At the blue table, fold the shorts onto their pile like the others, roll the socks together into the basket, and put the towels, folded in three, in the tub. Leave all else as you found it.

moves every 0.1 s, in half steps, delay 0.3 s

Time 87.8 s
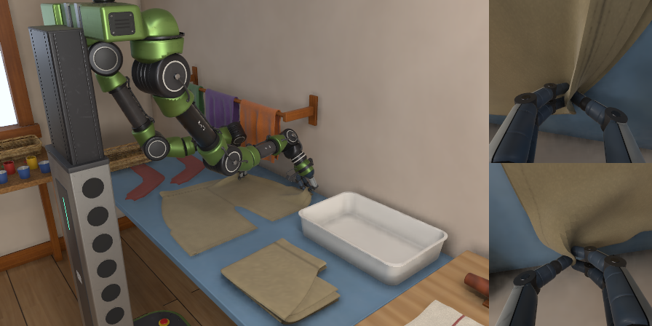C522 R559688646528592527441494580000t500495641i512509645m488508644e474630580 L489694699523597509441507581000t500507642i512491645m488491645e407638645

R467462479499502482500 L487468492518500499500
R469452477502500488500 L485466490515500496500
R467446477 L483462489511500492500
R467438475505500497500 L477460489508500489500
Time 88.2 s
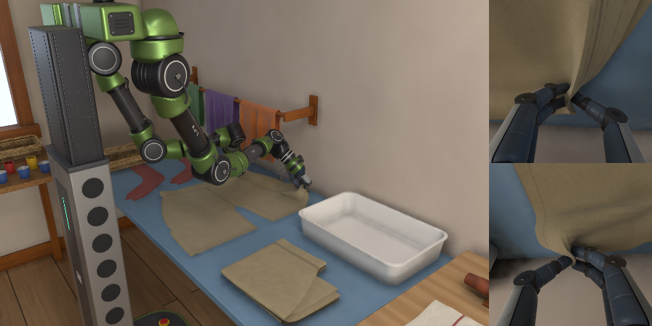C522 R554683643543587524441507580000t500495641i512509644m488508644e465635575 L488689698522596520441497581000t500507642i512491645m488491645e404639642

R467438477505500497500 L475458488508500487500
R467438475505500497500 L475460488508500489500
R467440477505500497500 L476462486508500489500
R465442475504500499500 L476462484506500489500
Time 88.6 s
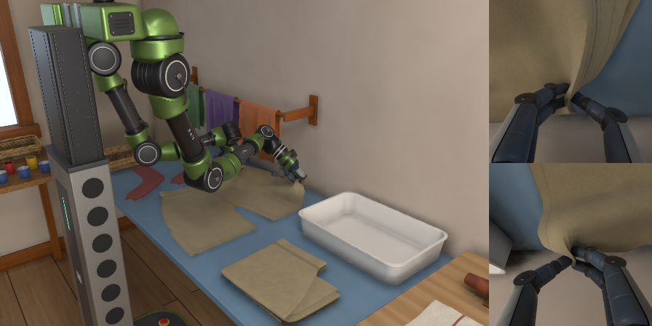C522 R549673639546585526441508581000t500495641i512509644m488508644e460638569 L485683696527593526441494581000t500507642i512491645m488491644e398641639

R465444475 L474464484506500489500
R463444474504500501500 L472464484506500489500
R465444475504500501500 L470466484505500491500
R465448475504500499500 L470470484505500491500
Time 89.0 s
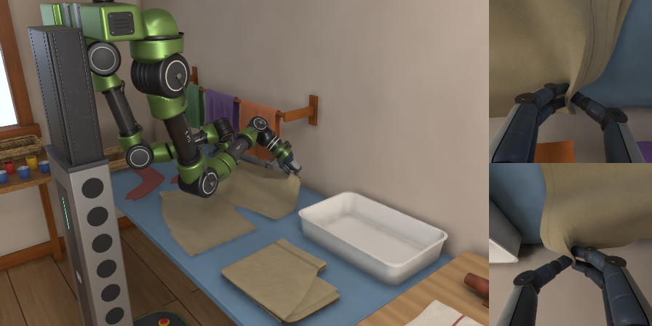C522 R543663635548583528441506581000t500495641i512509645m488508644e457640565 L481676694533590530441495581000t500507642i512491644m488491644e391643637

R469454477504500499500 L474472484505500493500
R475464480 L480478487503502492500
R480472485 L483484489503502494500
hold
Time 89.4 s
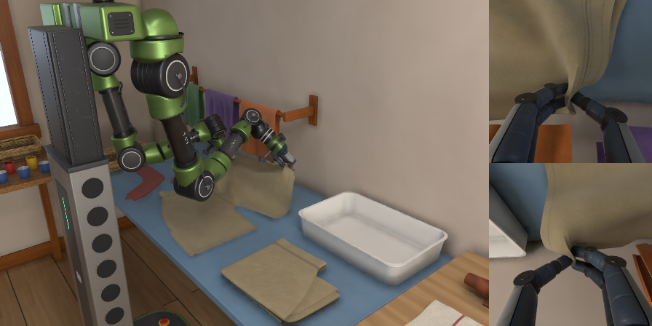C522 R537654631548582531441504581000t500495641i512509645m488508644e454641562 L477671691538586533441496580000t500507642i512491644m488491644e385644634

L494496497
R498496500
L498498498
hold
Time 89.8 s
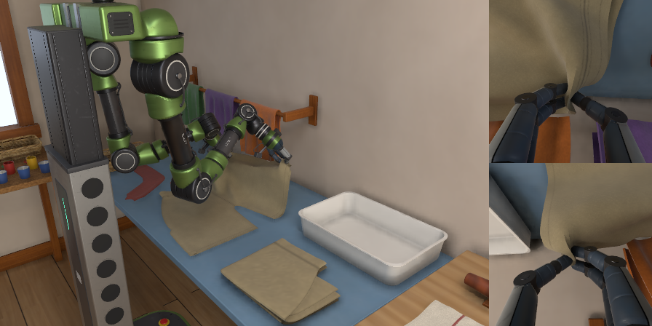C522 R534650629548582531441504581000t500495641i512509645m488508644e453641561 L474668690541585533441497581000t500507642i512491644m488491644e382644633

R498498498
hold
hold
hold
hold
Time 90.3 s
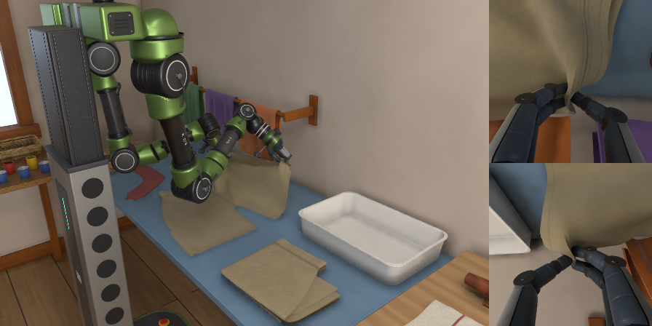C522 R534649629548582531441504581000t500495641i512509645m488508644e453641561 L474668689541585533441497581000t500507642i512491644m488491644e382644633

B497500500
B487500500
B472500500
B458500500
B447500500
B439500500
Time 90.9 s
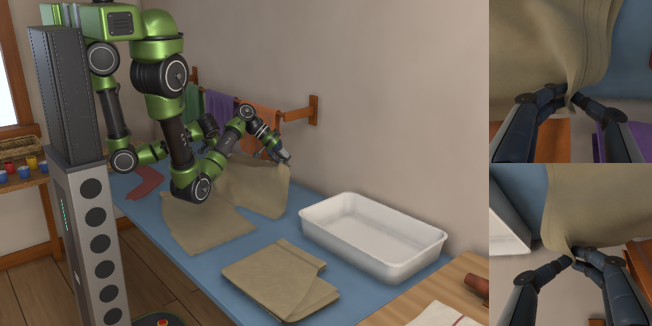C522 R531650627548582531441504581000t500495641i512509645m488508644e449641558 L471669687541585533441497581000t500507642i512491644m488491644e377644630

B436500500
B438500500
B444501500
B453501500
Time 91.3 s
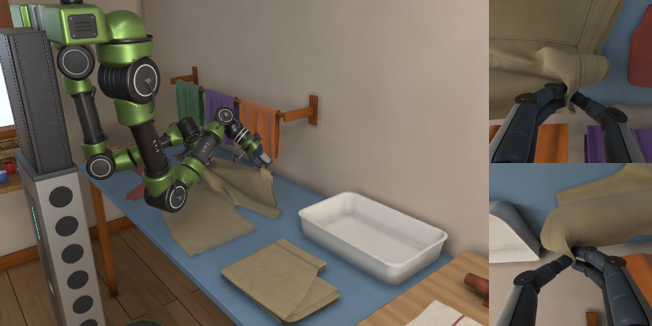C522 R510649611548582531441504581000t500495641i512509645m488508644e430642544 L450668672541585534441497581000t500507642i512491644m488491644e358644616

B464500500
B478500500
hold
hold
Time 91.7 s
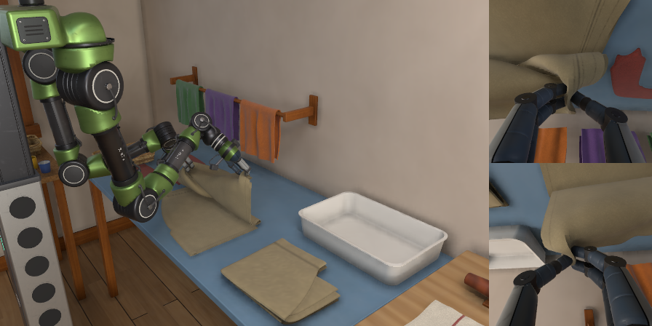C522 R494649599548582531441504581000t500495641i512509645m488508644e413641532 L434668660542584534441497581000t500507642i512491644m488491644e342644604

hold
hold
hold
hold
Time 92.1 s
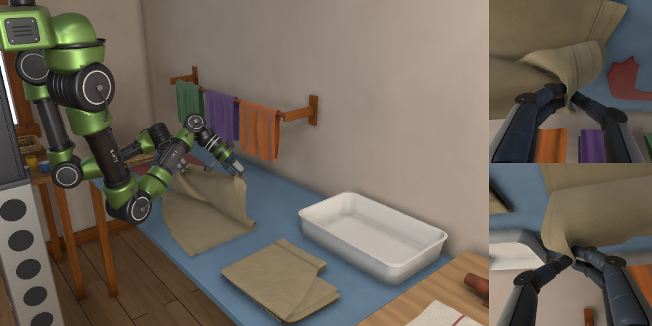C522 R493650599548582531441504581000t500495641i512509645m488508644e412641531 L433668660541585533441497581000t500507642i512491644m488491644e340644603

hold
hold
hold
hold
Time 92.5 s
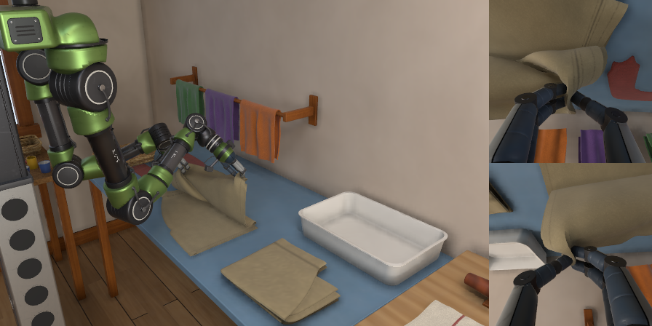C522 R492649598548582531441504581000t500495641i512509645m488508644e412641531 L432668659541585534441497581000t500507642i512491644m488491644e340644603

hold
hold
hold
hold
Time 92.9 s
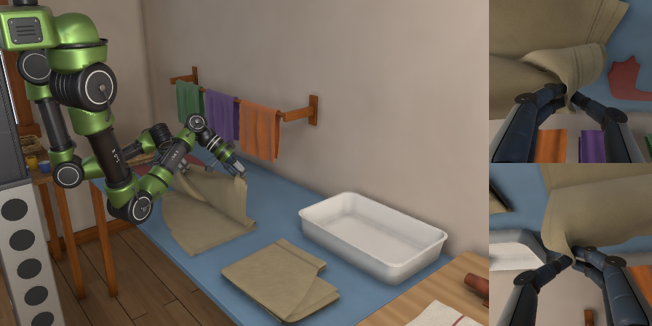C522 R493650599548582531441504581000t500495641i512509645m488508644e412641531 L433668659541585533441497581000t500507642i512491644m488491644e340644603

R487502490502500498500 L496502497500500498500
R473506480503500496500 L493506495503500496500
R454512467505500495500 L485512492503500492500
R443516459507500493500 L481514489505500491500
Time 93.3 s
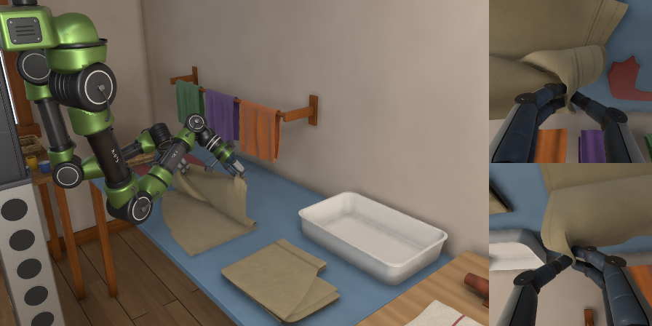C522 R492650598548582531441504581000t500495641i512509645m488508644e411642530 L433668659541585533441497581000t500507642i512491644m488491644e340644603

R438522455507500493500 L479516489506500489500
R436526454507500493500 L480518487506500489500
R438528455507500493500 L481520489506500489500
R440530457507500493500 L481520489506500489500
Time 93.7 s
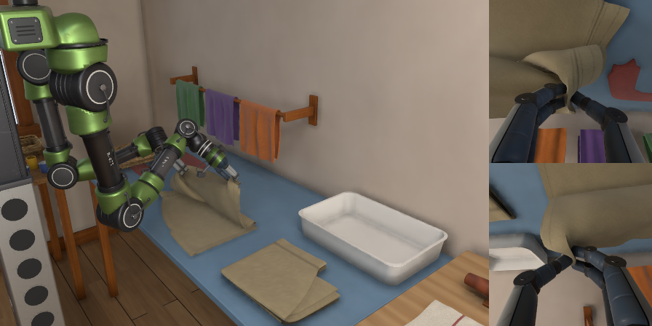C522 R484652593551579534441503581000t500495641i512509645m488508644e404644520 L430671658545582536441497581000t500507642i512491644m488491645e334644601

R442532457509500493500 L481520489506500489500
R444534457509500493500 L481520489506500489500
R443536459507498493500 L481522489506500487500
R447536460507498493500 L481522489506500489500
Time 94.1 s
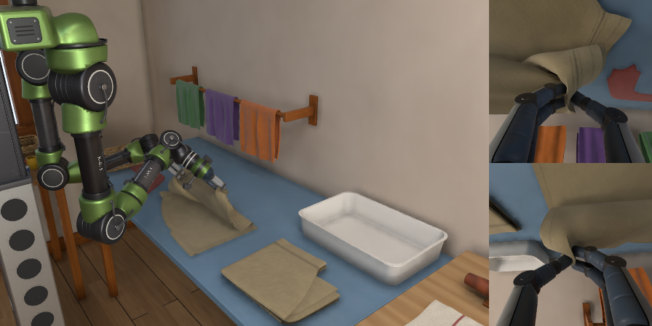C522 R473657585555575538441502581000t500495641i512509645m488508644e396644506 L427674656551577538441499581000t500507642i512491644m488491645e327644599

R447540462507500493500 L481524489506500489500
R449542462507500493500 L483522491505500491500
R451544465507500491500 L483524491505500493500
R453546465507500491500 L485522492505500493500
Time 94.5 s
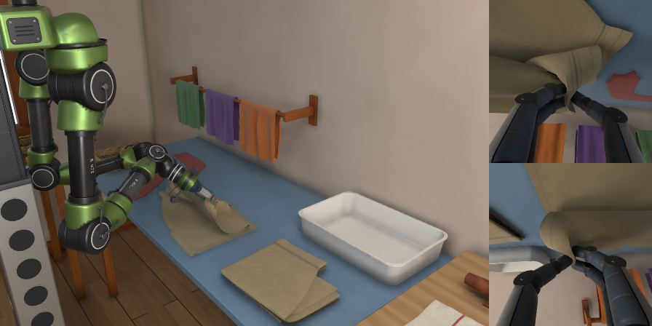C522 R464664579557571541441501581000t500495641i512509645m488508644e391641491 L425678655556572541441500581000t500507642i512491644m488491645e320643598

R455550465507500491500 L483524491507500493500
R454554467507500493500 L483526489505500493500
R456558467505498493500 L483526491505498493500
R458560470505500491500 L485526492505498493500
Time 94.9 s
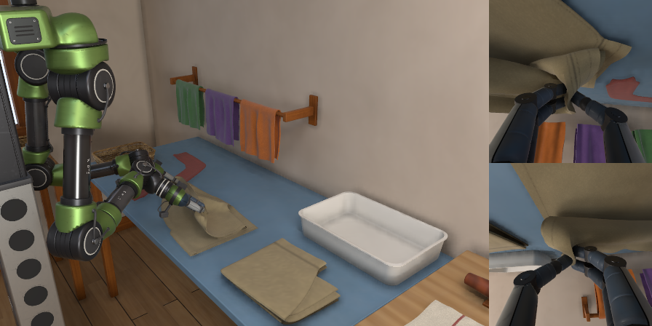C522 R456672573561565544441500581000t500495641i512509645m488508644e391638479 L422682653559568543441500581000t500507642i512491644m488491645e315642597

R462560472505500491500i500482491 L487524494505500493500
R465558475505500493500 L487522494505500495500
R475546480503500494500 L488518496505500495500
R480536483503500496500 L492514497
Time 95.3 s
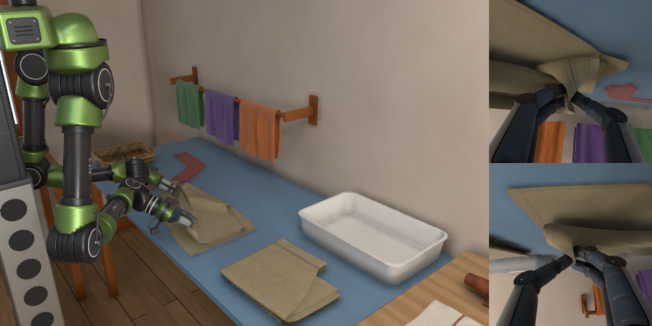C522 R449682568565560547441500581000t500495641i512509645m488508644e396635471 L420687652562564545441500581000t500507642i512491644m488491645e311641597

R487522490 L494508499
hold
hold
hold
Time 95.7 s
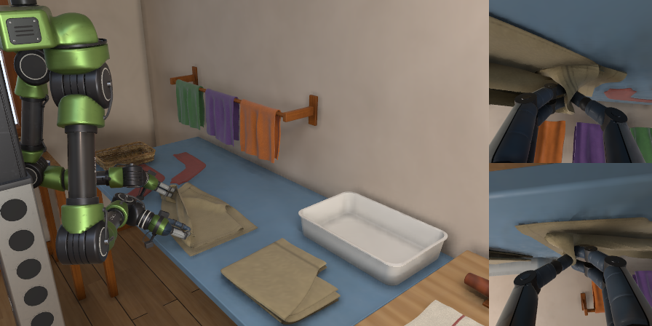C522 R445689565567557549441500581000t500495640i512510645m488508644e401634470 L419689651564562546441500581000t500506642i512491644m488490645e309641597

R508482503 L503490507
R517464509 L508482511
R528442518 L516468516
R535430525 L521462519
R540420532 L525456522
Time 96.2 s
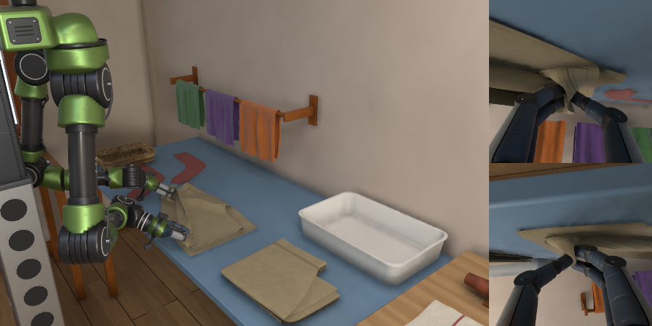C522 R446688566566557549441499581000t500495640i512510645m488508644e400634470 L419689651564562546442500581000t500506642i512491644m488490645e310641597

R543418535 L527458524
R547420537 L527458524
R549424537 L529460524
R551426540 L529462524
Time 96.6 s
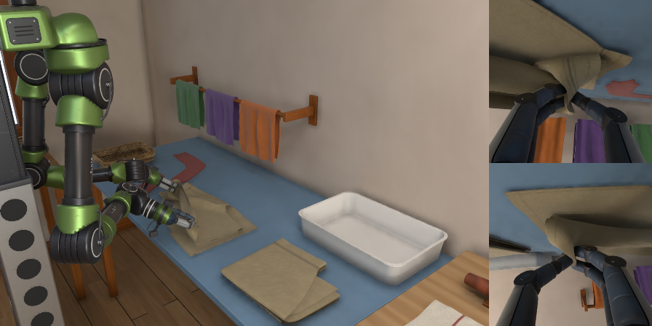C522 R451676570566557548441500581000t500495640i512510645m488508644e394635473 L422683654564562546441500581000t500506642i512491644m488491645e314642597

R553430540 L531462525
R553434540 L531464525
R554438542 L531466525
R556440543 L530468527
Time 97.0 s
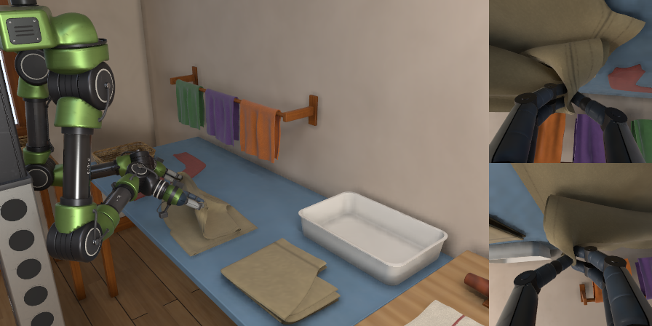C522 R460663577566558548441500581000t500495640i512509645m488508644e391639483 L428676658564562546441500581000t500506642i512491644m488491645e320643598

R558442545 L532470527
R560444545 L534472527
R562446547 L534472527
R564448550 L534472527
